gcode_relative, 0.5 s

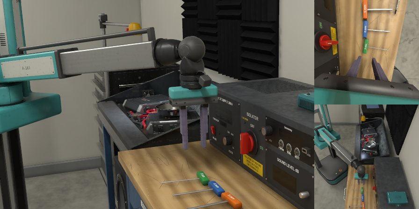R 926 -107 949, 0 0 -100, -77 -64 0, 42. Camera 1457 -1221 1340, -49 84 -22, 87 49 -5

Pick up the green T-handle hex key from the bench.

G91 G1 X0.3 Y-0.3 Z-31.3
